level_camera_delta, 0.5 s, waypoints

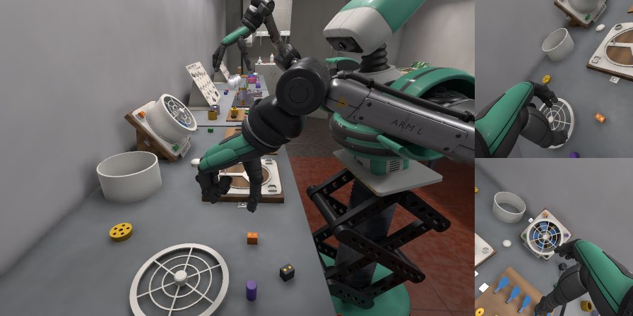R -17 80 909, 0 100 0, -99 0 -11, 96, tips 15 -12 123, 21 106 124, 4 106 125, -13 107 122, -28 104 102. L -12 237 335, 0 100 1, 88 0 -47, 54, tips 15 -12 125, 23 -82 126, 6 -79 126, -10 -40 66, -21 -39 60. Camera 1237, -1 43 90, 100 1 0

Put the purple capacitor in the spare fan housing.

L519546452500522500481t500490500i500512500m500510500r500500500l501500499
